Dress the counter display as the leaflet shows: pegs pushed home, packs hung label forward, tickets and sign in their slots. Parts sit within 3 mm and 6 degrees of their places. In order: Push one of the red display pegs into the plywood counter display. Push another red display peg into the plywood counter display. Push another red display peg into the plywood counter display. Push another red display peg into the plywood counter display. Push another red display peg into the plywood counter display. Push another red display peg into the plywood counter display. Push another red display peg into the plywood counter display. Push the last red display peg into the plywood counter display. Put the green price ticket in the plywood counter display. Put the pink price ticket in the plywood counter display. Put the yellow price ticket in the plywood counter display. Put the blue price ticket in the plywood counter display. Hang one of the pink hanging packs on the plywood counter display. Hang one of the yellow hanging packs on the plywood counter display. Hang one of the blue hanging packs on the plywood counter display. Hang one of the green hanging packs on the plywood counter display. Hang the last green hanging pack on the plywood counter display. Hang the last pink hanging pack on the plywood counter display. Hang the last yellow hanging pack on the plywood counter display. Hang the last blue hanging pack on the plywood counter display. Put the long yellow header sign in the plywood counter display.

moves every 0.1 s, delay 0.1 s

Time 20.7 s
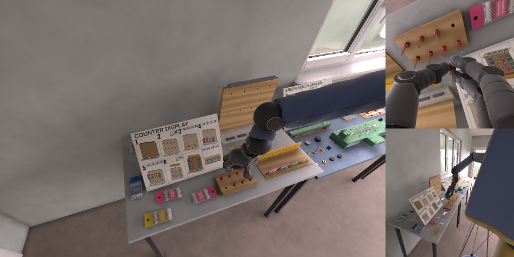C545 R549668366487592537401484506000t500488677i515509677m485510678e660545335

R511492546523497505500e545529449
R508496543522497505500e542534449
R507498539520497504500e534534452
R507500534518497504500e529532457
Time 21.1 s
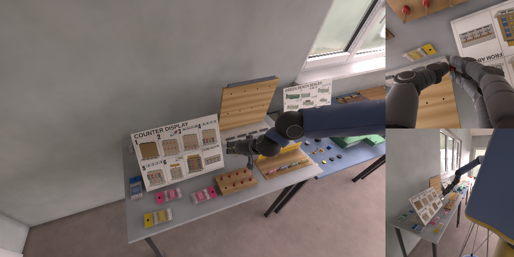C545 R553666385480576562402478495000t500488677i515509677m485510678e674556317

R505500532517498504500
R506501531517498504500
R506501530517498504500
R506500530518498503500
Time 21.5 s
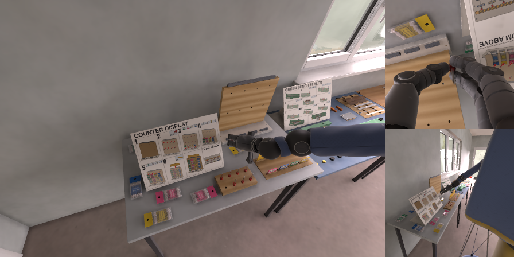C545 R556665400475559577404476487000t500488677i515509677m485510678e679567308

R506500530518498503500e498525498
R505501531519498503500e493525506
R503501534521498504500e487533512
R502500537524499504500e481537519
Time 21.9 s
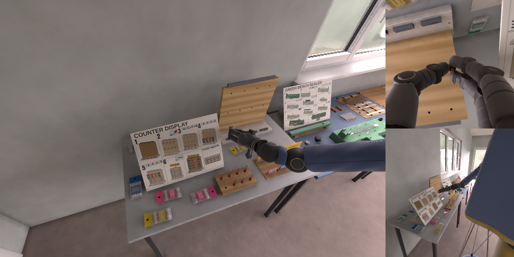C545 R558665414470536588405477478000t500488677i515509677m485510678e677577310

R502500538525499503500e475539524
R498501535524500503500e471541526
R494501530521500503500e470540524
R494500517513501502500e479527516
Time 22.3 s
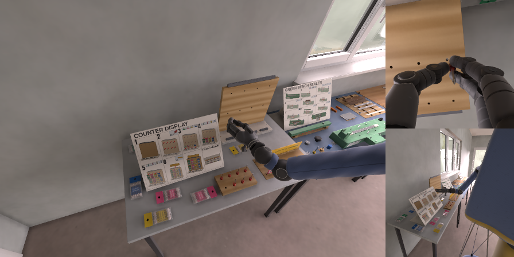C545 R558664430468505595407482469000t500488677i515509677m485510678e666592320

R496500506
R498499501
R498499500501500500500
hold
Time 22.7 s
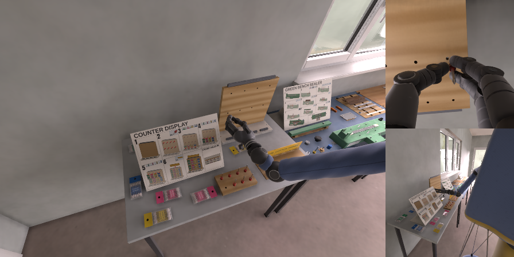C545 R558664432469500595406482470000t500488677i515509677m485510678e664595322

hold
hold
hold
R500500505502499500500
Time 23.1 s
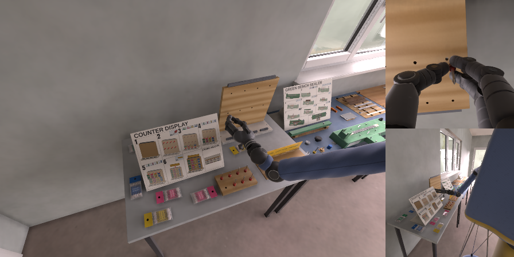C545 R557664432469500595406483469000t500488677i515509677m485510678e663595322

R502501510503498501500
R503501511503498501500
R502500510502498501500
R500499507
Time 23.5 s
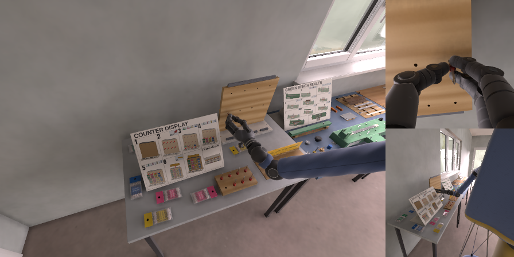C545 R558665437466496594408482466000t500488677i515509677m485510678e662597323

R499499504501500500500
R498499503
R497499503
hold
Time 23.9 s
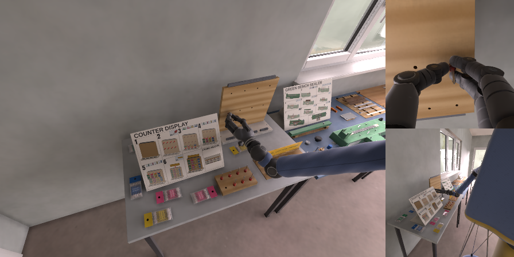C545 R558665439466495594408483465000t500488677i515509677m485510678e661597324

hold
hold
R498498502
R497498506e496497506
R496499508
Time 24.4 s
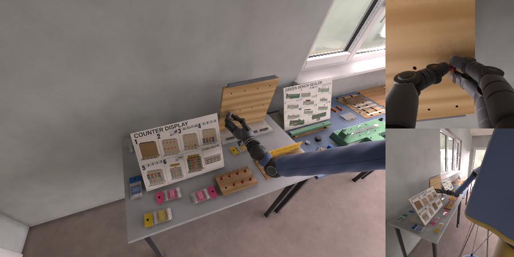C545 R558665440466495594408482466000t500488677i515509677m485510678e660597325

R496499507
R497498504
R498498502
hold
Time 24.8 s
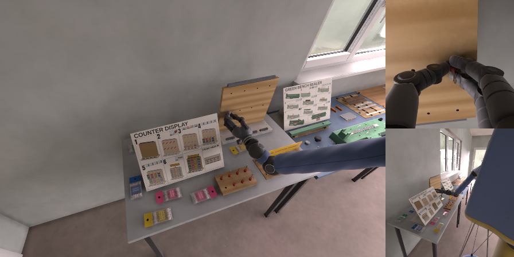C545 R557666442466495594408482466000t500489676i515508677m485510678e659597327

hold
Rt500501500i500499500m500498499
Rt500497500i500505500m500503499
Rt500491501i500510501m500508500
Rt500490501i500511501m500509500
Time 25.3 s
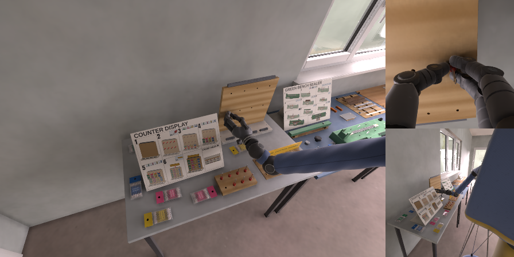C545 R557666442466495594408482466000t500489676i515510677m485512678e659597327

Rt500488502i500511501m500509500
Rt500488502i500509501m500505500
Rt500489502i500508501m500502500
Rt500490502
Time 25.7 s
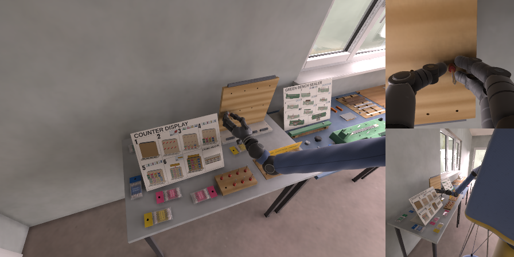C545 R557666442466495594408482466016t500482675i515520678m485521678e659597327

R499498501t500491503i500504501m500499500
R500498498t500498501i500499500
R504498489t500503500i500496499m500496499
R509499475t500508498i500493498m500494498
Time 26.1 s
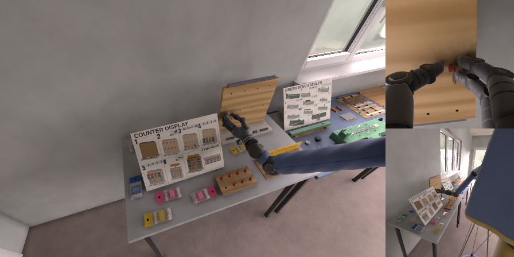C545 R557666441466495594408482466022t500476676i515523678m485520678e660597325

R511499463496500499500i500494498m500495498e520491480
R511498458490500499500t500498501i500500501m500502501e527477476
R504497458483500498500
R495499457477500496500
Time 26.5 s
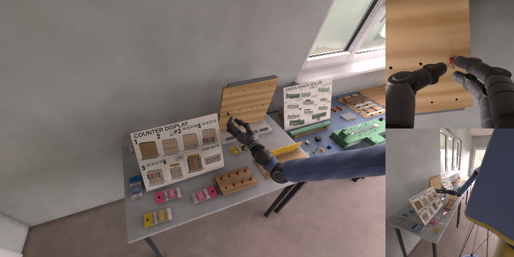C545 R562667426466506594407480468013t500482675i515518677m485517677e670589315

R489499457474500496500
R487499460475500496500i500501500m500501500e519463482
R487499465478500496500e512467490
R486500468480501497500e507471496
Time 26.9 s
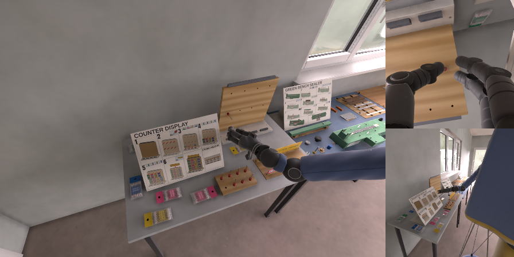C545 R558668409469539587406475477018t500479676i515520678m485520678e678576308

R487501469481501497500e504473500
R487500470481501496500e498474508
R488501471482502496500e493473517
R488500472482502496500
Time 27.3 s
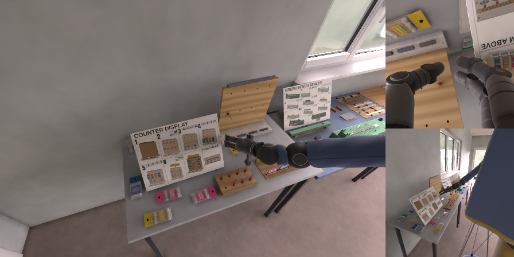C545 R553669397472559575405474485019t500479676i515520678m485520678e678569309

R488501472482502496500
R487501471481503495500
R486502469479503494500
R486502468479504493500
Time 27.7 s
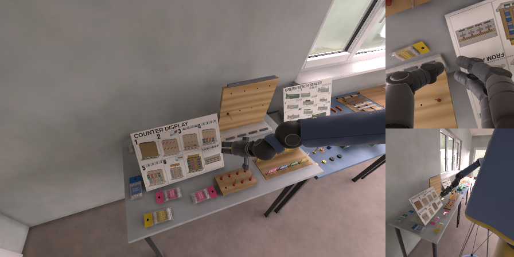C545 R547671383478580556403476496019t500479676i515520678m485520678e667556327

R486504466476505492500e456484548
R483506462471506491500e451493548
R483509464469507490500e447495547
R488510476472506489500e450493540
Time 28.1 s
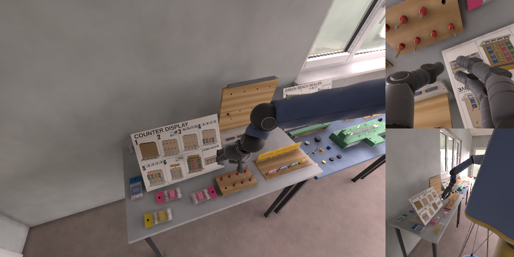C545 R541675366489596525401487510019t500479676i515520678m485520678e647551347

R492507489479505491500
R496503495488503495500
hold
hold
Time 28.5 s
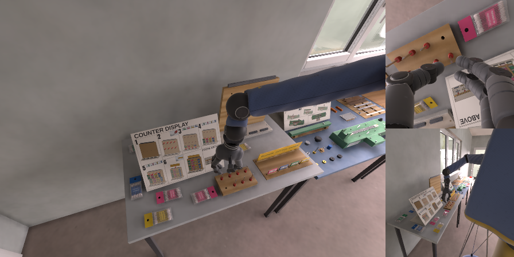C545 R539678360500600500402500518019t500479676i515520678m485520678e638550353

hold
R498513500t500501500i500499500m500499500
R498528500t500504499i500497499m500497499
R499534499t500501500i500499500m500499500
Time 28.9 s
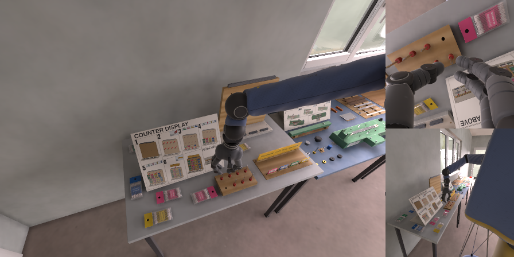C545 R539682361500600500402500518018t500479676i515520678m485520678e636554355

R499532499t500504499i500497499m500497499e497522501
R499523498t500501500i500499500m500499500e499516500
R499513498t500503499i500497499m500497499e501510499
R499505498t500498501i500500501m500501501e502506498
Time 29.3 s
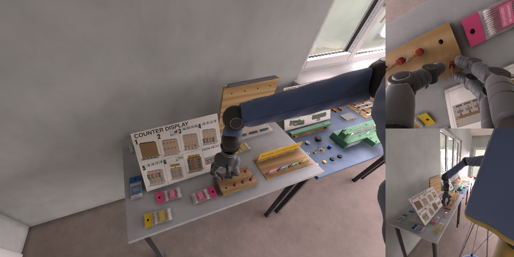C545 R539694361500600499402500518013t500482676i515518677m485517677e635561355

Rt500498501e504502498
hold
hold
Rt500504500i500495500m500495500
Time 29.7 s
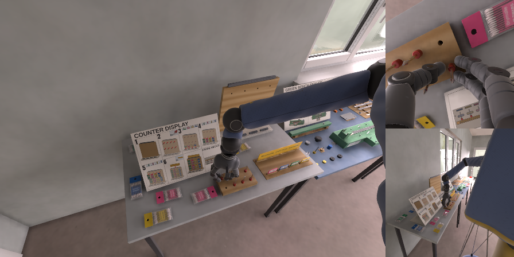C545 R539695361500600500402500518015t500480677i515518678m485518678e635561356

Rt500505500i500494500
Rt500505500m500494500
Rt500505500i500494500m500494500
Rt500505500i500494500m500494500
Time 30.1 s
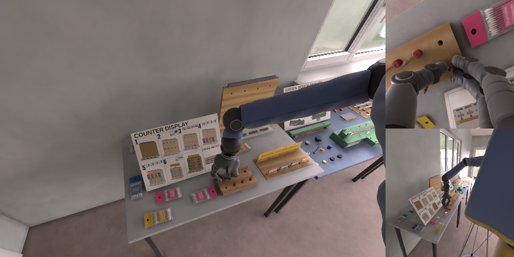C545 R539695361500600500402500518004t500486677i515512678m485513679e635561355

Rt500501500i500498500m500497500
Rt500503498i500498498m500498498
Rt500502498m500498498
R499497499t500505499i500497499m500496499
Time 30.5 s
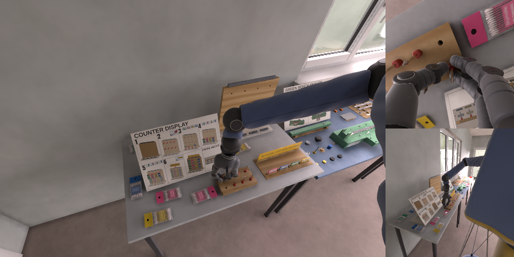C545 R539695361500600500402500518000t500487676i515510678m485511678e635561356

R499486499t500504499m500496499
R500475500501500500500
R501468502507499502500
R502467506514497504500e525485483
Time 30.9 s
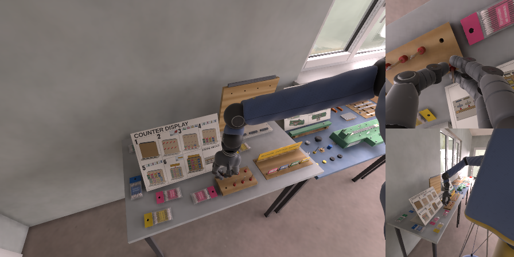C545 R540686361498600504401498517000t500488677i515509678m485510679e638556353

R507469517520496506500e535487475
R510473529523495507500
R515479538524495507500
R519483544525495507500
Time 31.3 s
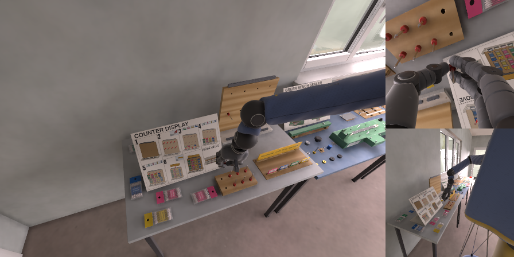C545 R544675374488593534401485507000t500488677i515508678m485510679e654554341

R521488542524496506500e553521442
R521492537522497505500
R519494534520497504500
R520494532519497504500
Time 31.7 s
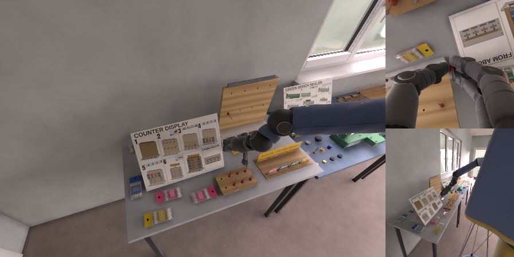C545 R552671392480577560403478496000t500488677i515508678m485510679e672562320

R521495531519498504500
R523496531519498504500e521519461
R523496532519498504500
R525496535520498504500
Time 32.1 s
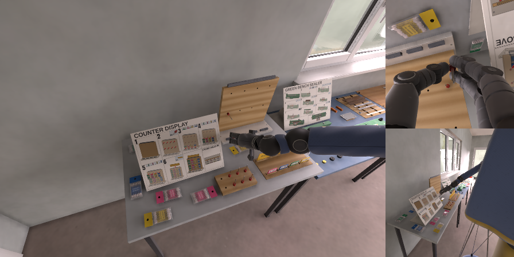C545 R561669407475558577404476487000t500488677i515508678m485510679e680570305

R527496537522498504500
R528495541524498504500
R527495546527498504500e490527510
R523496547528499503500e482532521
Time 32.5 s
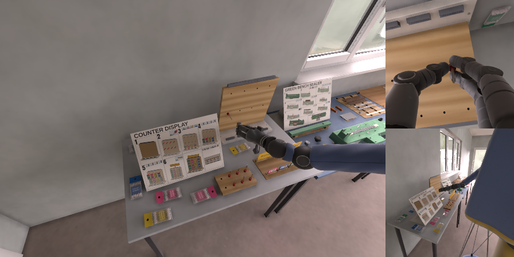C545 R573666425470529591406477476000t500488676i515508678m485510678e680579304

R514498542526500503500e475539527
R505500531522500503500e474537527
R499499516513501501500
R498499505
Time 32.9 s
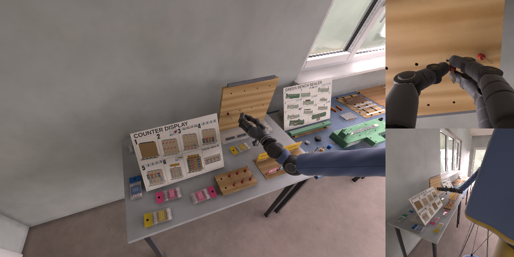C545 R577665438468502595407482469000t500488676i515508678m485510678e672590312

R498498501502501500500
R498499501
hold
hold
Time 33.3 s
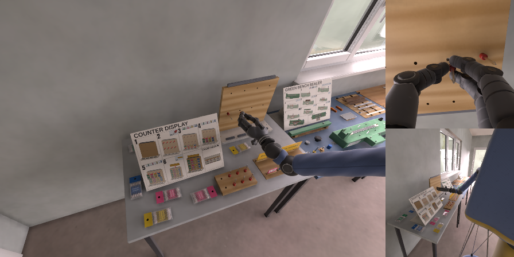C545 R576665440469500595406483469000t500488676i515508678m485510678e671591314

hold
hold
R501499503501499500500
R502499508501498500500
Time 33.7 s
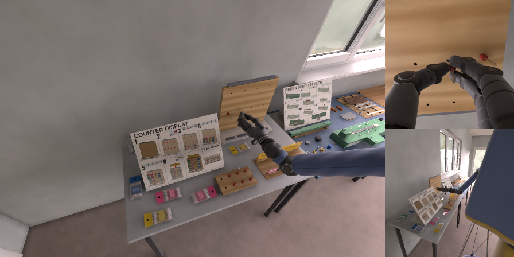C545 R577665440469500595407483469000t500488676i515508678m485510678e671592314

R502500509501498500500
R501499507
R499498504
R499497503
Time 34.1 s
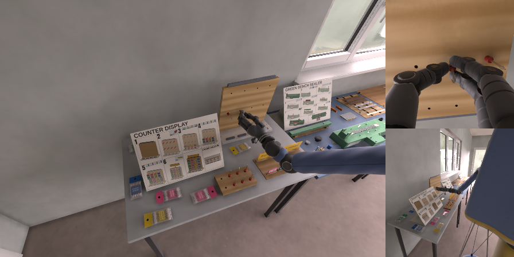C545 R577665444467499594407483467000t500488676i515508678m485510678e670592315

R498498502
R498499502
hold
hold
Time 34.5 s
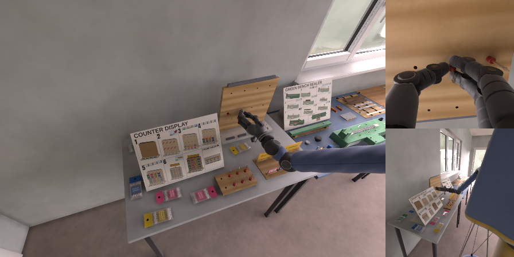C545 R577665445467499594407483467000t500488676i515508678m485510678e669592315

hold
R498498502
R497498506
R496498508
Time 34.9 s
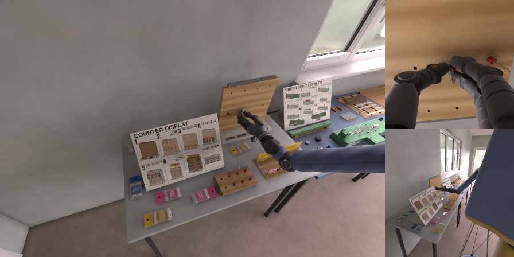C545 R577665446467499594407483467000t500488676i515508678m485510678e669592316

R496498507
R498498504
hold
hold
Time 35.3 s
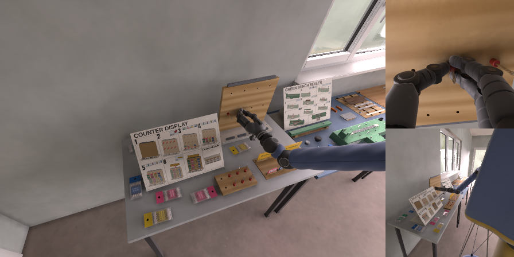C545 R576665448467499594407483467000t500489676i515508678m485511678e668593317

hold
Rt500499500i500502500m500499499
Rt500494500i500508500m500505499
Rt500490501i500511500m500509500
Rt500489501i500512500m500509500
